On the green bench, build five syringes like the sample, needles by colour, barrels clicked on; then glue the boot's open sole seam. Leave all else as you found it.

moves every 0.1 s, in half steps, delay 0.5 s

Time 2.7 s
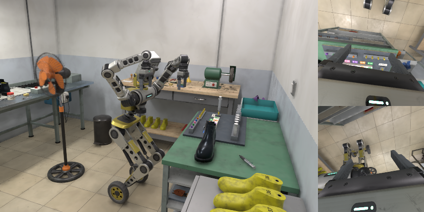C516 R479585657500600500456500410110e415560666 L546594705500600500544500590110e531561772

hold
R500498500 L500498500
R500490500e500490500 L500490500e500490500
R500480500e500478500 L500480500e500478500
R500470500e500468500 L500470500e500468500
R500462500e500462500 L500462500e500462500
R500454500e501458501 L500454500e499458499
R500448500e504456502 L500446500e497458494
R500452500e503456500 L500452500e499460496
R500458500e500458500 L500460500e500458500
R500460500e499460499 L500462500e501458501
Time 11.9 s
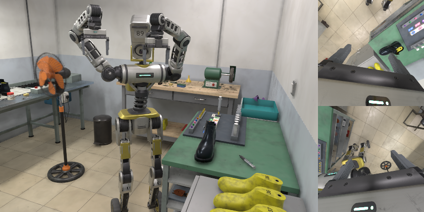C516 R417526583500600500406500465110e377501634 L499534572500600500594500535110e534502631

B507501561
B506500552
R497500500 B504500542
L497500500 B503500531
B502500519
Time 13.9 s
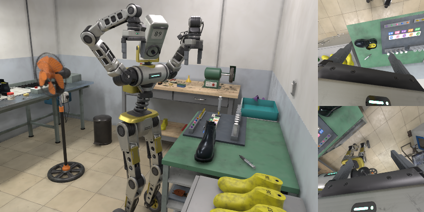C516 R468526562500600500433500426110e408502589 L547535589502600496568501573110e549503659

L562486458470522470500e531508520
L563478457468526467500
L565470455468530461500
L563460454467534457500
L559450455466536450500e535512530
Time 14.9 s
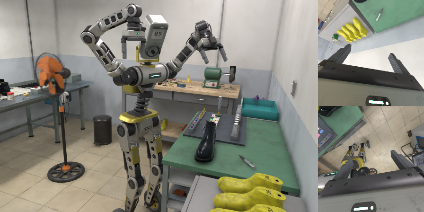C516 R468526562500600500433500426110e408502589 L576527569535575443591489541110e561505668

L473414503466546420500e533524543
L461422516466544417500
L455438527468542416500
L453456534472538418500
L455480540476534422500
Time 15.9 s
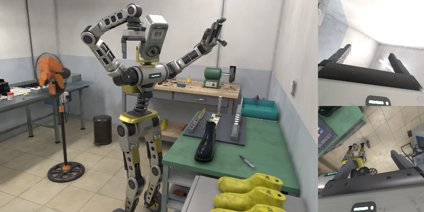C516 R468526562500600500433500426110e408502589 L572490567501484401523404516110e580516689

L475616562511532428500e511530539
L487628566515532430500e509530537
L499638571519530432500e508530539
L510642574525528435500e505528539
L523642579529526439500e502528536
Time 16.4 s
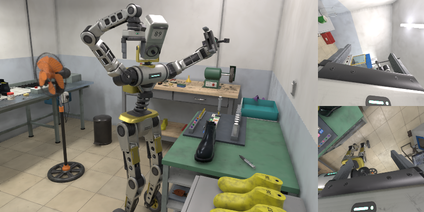C516 R468526562500600500433500426110e408502589 L561503581461490408463411526110e586524701

L535638584531524442500e501528534
L543632587533520447500e498524534
L550620589534518448500e498524531
L556608589535516452500e498526528
L559598590536514457500
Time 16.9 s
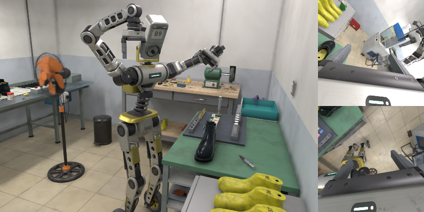C516 R468526562500600500433500426110e408501589 L560539600445535425423444530110e588533712

L559586590536512462500
L556570587536510465500
L555558582533508468500
L550548576531506472500e496520520
L544538570528502477500
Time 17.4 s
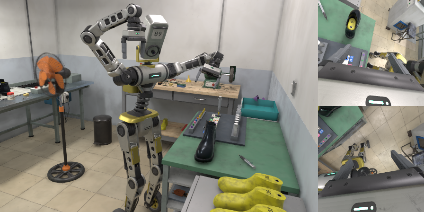C516 R468526562500600500433500426110e408501589 L573572624461578451409475533110e588541721

L539528562525502480500
L532522554522502483500
L526516547519502485500
L521512538513500488500
L516508526510500491500
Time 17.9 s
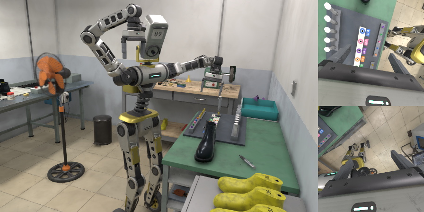C516 R468526562500600500433500426110e408502589 L588589647485597480407492535110e586545728

L510506518509500495500
hold
hold
L500500500
hold
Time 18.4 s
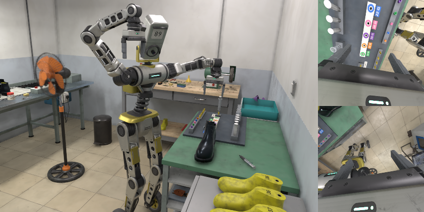C516 R468526562500600500433500426110e408502589 L596594660498600497406499535110e585548732

hold
L494510511500500500460
L486526523500500500460
L475546541500500500460
L466562558500500500460
L460572566500500500460
L460576566499500499487
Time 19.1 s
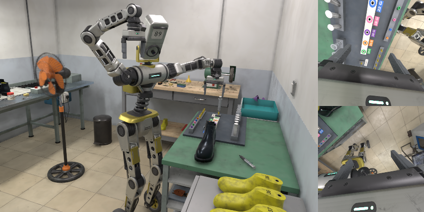C516 R468526562500600500433500426110e408501589 L597595661500600500406500535109e585548732

L461580564
L464584559
L474590542
L484590527
L492572515
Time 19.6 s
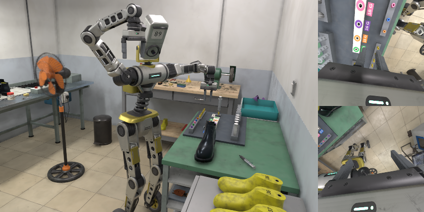C516 R468526562500600500433500426110e408502589 L588610675500600500406500535024e577558744

L497548505
L500524500
hold
hold
hold
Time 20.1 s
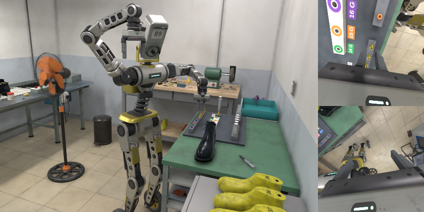C516 R468526562500600500433500426110e408501589 L581634687500600500406500535024e564566756

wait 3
L501518501
L501532501
L501524501
hold
hold
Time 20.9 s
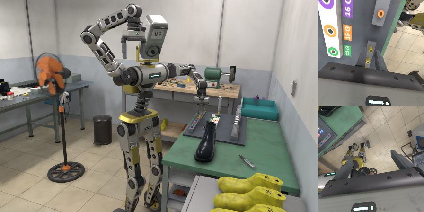C516 R468526562500600500433500426110e408502589 L581638687500600500406500535024e565565756

L499500499500500500485
hold
hold
hold
L500496500
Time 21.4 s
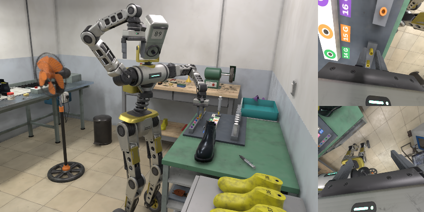C516 R468526562500600500433500426110e408502589 L581643688500600500406500535024e566565755

L500478500500500500497
L502460493
L506462462
L511474426
L515486403
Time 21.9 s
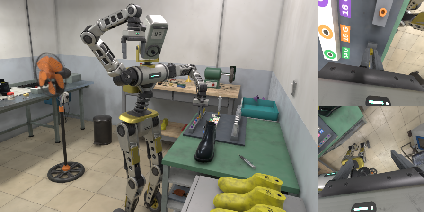C516 R468526562500600500433500426110e408502589 L581643687500600500406500535010e566565754

L514494396
L514498393
L514498393
L514498393
L514496393
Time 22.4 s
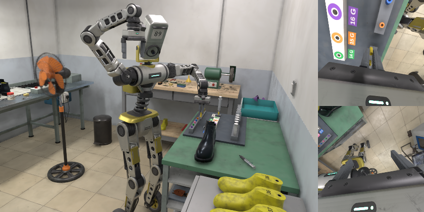C516 R468526562500600500433500426110e408501589 L582635679501600500406501535010e573563749

L514496393e526488394
L514498396e516490392
L512506411
L508512434
L506512465
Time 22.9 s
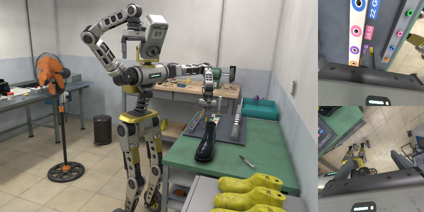C516 R468526562500600500433500426110e408501589 L586634651500600500406500535010e591557719

L503510489
hold
hold
hold
hold
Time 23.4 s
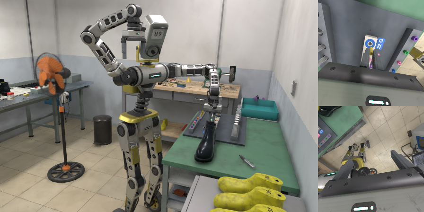C516 R468526562500600500433500426110e408501589 L589635626500600500406500535010e595556694

hold
L500502500
L500506500
L500514500
L500520500
L500528500
L500530500
